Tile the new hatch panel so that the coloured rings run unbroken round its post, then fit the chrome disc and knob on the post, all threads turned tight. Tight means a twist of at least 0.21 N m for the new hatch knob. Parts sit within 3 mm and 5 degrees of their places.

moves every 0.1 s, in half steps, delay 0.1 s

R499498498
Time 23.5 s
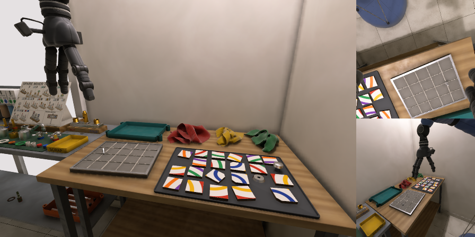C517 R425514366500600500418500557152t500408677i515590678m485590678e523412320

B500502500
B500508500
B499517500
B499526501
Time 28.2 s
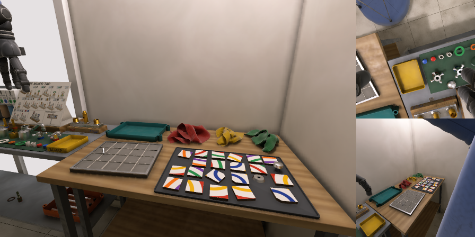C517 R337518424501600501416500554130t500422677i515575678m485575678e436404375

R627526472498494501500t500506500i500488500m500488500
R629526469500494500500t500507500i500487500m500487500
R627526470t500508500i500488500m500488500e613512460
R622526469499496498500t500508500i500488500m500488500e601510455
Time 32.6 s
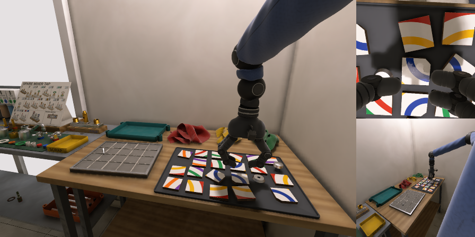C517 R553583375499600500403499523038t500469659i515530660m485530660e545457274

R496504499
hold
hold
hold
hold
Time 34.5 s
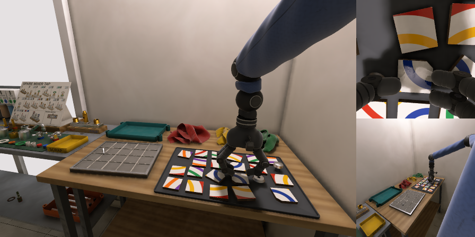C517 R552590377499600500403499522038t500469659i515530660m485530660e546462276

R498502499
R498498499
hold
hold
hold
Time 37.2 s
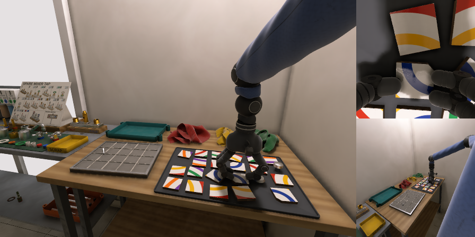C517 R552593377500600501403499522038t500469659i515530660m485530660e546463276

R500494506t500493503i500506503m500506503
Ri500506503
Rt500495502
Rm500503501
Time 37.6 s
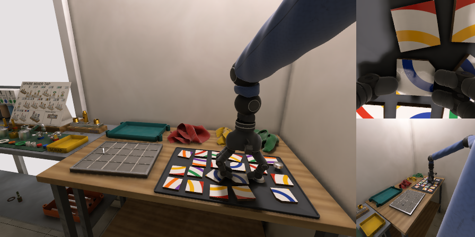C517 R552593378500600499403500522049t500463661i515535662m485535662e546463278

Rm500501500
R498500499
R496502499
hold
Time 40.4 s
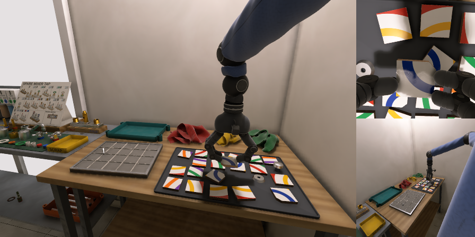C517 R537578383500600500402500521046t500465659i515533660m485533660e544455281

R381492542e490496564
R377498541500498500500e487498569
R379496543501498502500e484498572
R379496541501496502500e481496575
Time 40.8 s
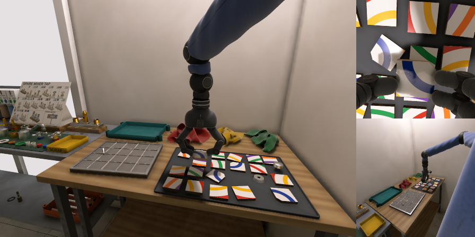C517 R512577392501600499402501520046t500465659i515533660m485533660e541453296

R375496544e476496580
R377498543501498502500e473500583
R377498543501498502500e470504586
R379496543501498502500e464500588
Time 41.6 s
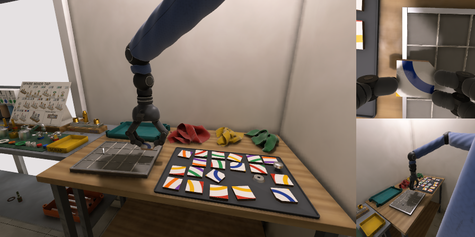C517 R460577412501600499401501516046t500465659i515533660m485533660e524451336

R379500543e441506589
R381504542501498502500e440512585
R384508539501498502500e439516581
R400514535e442518572
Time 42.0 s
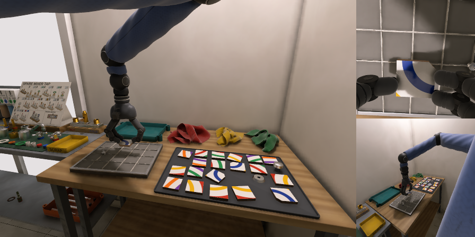C517 R434578421500600499401500514046t500465659i515533660m485533660e510452356

R418518527502498499500
R443514519
R464508511
R485504505501500502500
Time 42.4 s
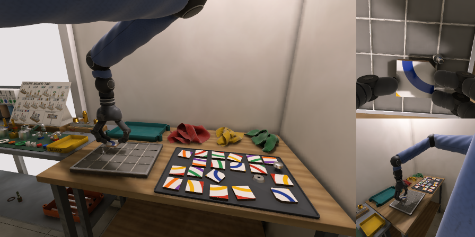C517 R422582426501600500401501513046t500465659i515533660m485533660e501455366

hold
hold
hold
hold
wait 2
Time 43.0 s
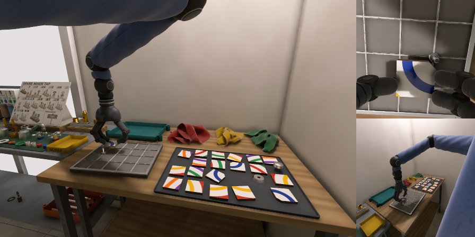C517 R421582426500600500401500513046t500465659i515533660m485533660e501456366

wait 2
R498510501
R499522502500498500500
R499528502
R498522501
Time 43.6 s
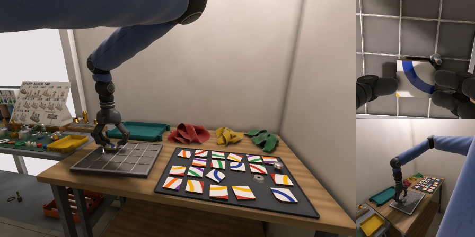C517 R421587426500600499401500512046t500465659i515533660m485533660e501459367

R496518499
R496514499
R498510499
R498506499t500506497
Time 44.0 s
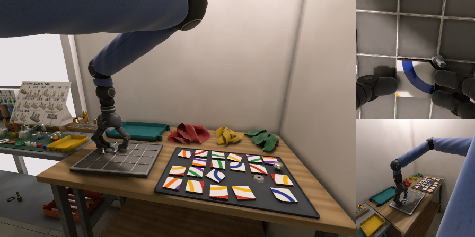C517 R421590426500600500401500512046t500465659i515533660m485533660e501461368

hold
R498498501
hold
hold
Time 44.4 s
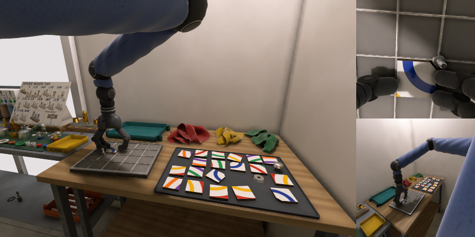C517 R421591426500600500401500512046t500465658i515534660m485534660e501462368

Rt500504498i500497499m500497499
Rt500501500i500499500m500499500
Rt500499501i500501500m500501500
R498496499t500499502i500501501m500501501
R498494499e496494501
R498492499t500499501i500502502m500502502
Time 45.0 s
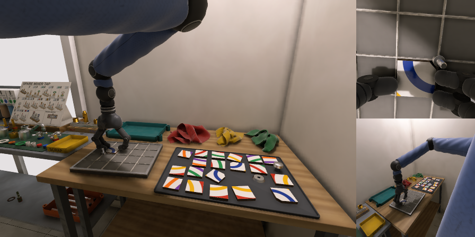C517 R421590426500600500401500512048t500464660i515535661m485535661e501461368

R498486499
R501470498t500499500
R508452498
R523448493
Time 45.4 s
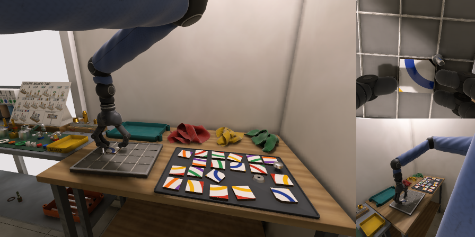C517 R422585426500600500401500512050t500463660i515536662m485536662e502457366

R543454489500502500500
R570468483e545478447
R592480479499502498500e556484435
R607490474499504498500e562494427
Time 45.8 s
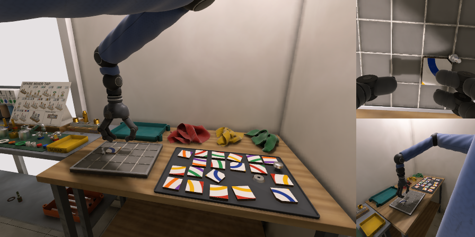C517 R436577423500600500401500513050t500463660i515536662m485536662e511452355

R617496471e564500420
R620496470500504500500e561500417
R622496469e556502416
R622498469499504498500e551506420
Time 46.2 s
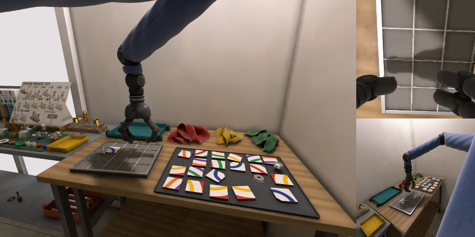C517 R463577416500600500401500516050t500463660i515536662m485536662e524451336

R619500470e547508421
R619498470499504498500e541506423
R619496470e536504426
R620496470499504498500e533508429
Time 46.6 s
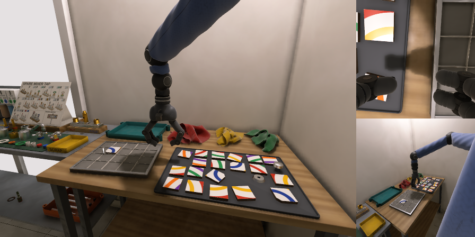C517 R489577410500600500402500518050t500463660i515536662m485536662e533452319

R621496472e530510433
R622498469499504498500e525508436
R620498470e520504442
R619498470499504498500e518508449
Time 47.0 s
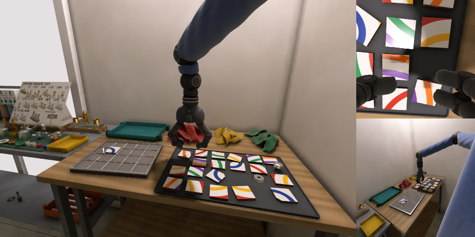C517 R516578403499600500402500521050t500463660i515536662m485536662e539453304

R619498472e516512456
R620510470499504498500e515518460
R615524472e512522471
R597536477501504498500e511530482
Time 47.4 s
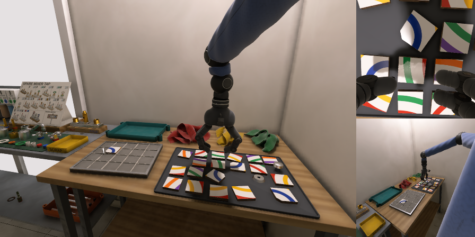C517 R542580397499600499403499523050t500463660i515536662m485536662e542456295

R580542480e508530493
R554536486
R531524491
R511510497
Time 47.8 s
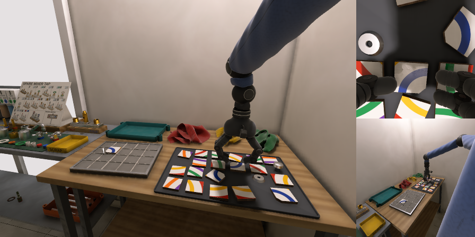C517 R555588394499600500403500524050t500463660i515536662m485536662e543460293

hold
hold
hold
hold
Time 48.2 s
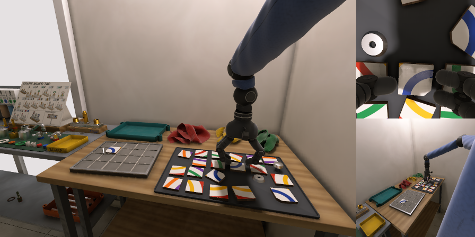C517 R556589394500600500403500524050t500463660i515536662m485536662e543460293

hold
R496496499
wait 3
R498506501
R498514501
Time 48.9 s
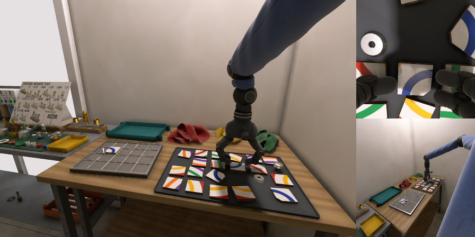C517 R556589394500600500403500524050t500463660i515536662m485536662e543461293

R498518501
R498514499
R498508499
R498504499
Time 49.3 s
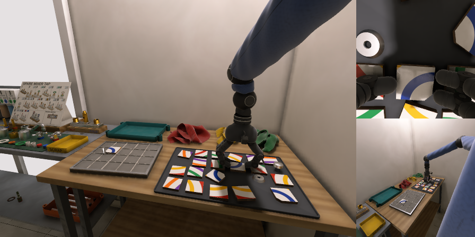C517 R556593394500600500403500524050t500463660i515536662m485536662e544463294

hold
hold
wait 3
Rt500505498i500495498m500495498
hold
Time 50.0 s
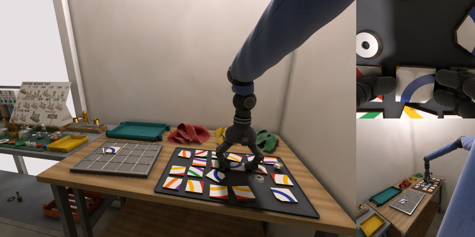C517 R556594394500600500403500524049t500464660i515535662m485535662e544463294

Ri500495498m500495498
Rt500499500i500501500m500501500
Rt500502499i500500501m500500501
hold
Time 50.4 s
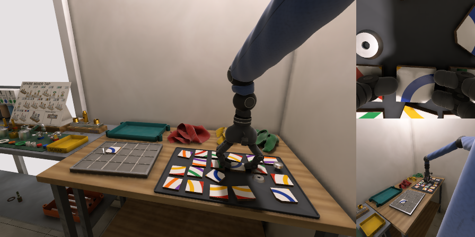C517 R556594394500600500403500524046t500465659i515534661m485534661e544463294

Rt500503499i500498499m500498499
Rt500503498
Ri500497498
hold
Rm500497499
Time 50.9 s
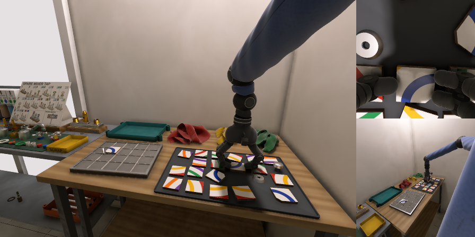C517 R556594394500600500403500524046t500465659i515533660m485533660e544463294

R498494501t500504499i500497499
R498490501
R496472499t500505498
R492446500
R480432502e494468500
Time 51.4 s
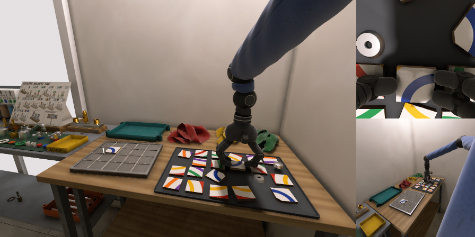C517 R555588394500600500403500524046t500465659i515533660m485533660e544461293

R461436503
R437448506498498501500
R413466510
R393480512500498500500e492490523
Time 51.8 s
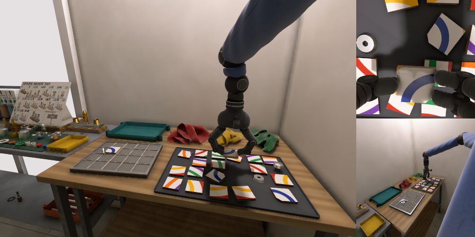C517 R543578395500600500403500523046t500465659i515534660m485533660e542455293

R379490514500496500500e492492528
R372496514e491498534
R371498514e490504543
R372496514499496502500e489500545
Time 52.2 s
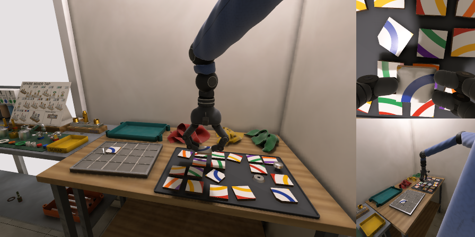C517 R517577398501600500402501522046t500465659i515534660m485533660e540453300

R371498514e485498553
R372496514501496502500e481498556
R371496514e479500561
R372496514501498502500e474502566
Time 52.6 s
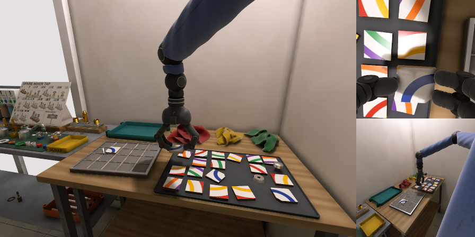C517 R490577401501600500402501519046t500465659i515534660m485533660e536451312

R372498514501496502500e471502569
R374498513e466502573
R370498512499496502500e461502579
R372496514e454504583
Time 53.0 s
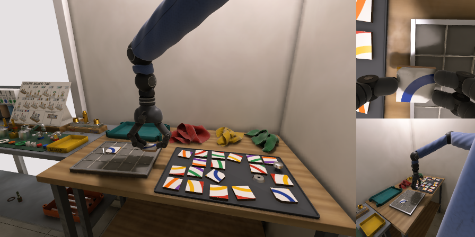C517 R463577404501600500401501516046t500465659i515534660m485533660e528450329

R374496513500498500500e453504581
R372500514500496500500e446506585
R374508513501496502500e442512584
R386514511e445516575
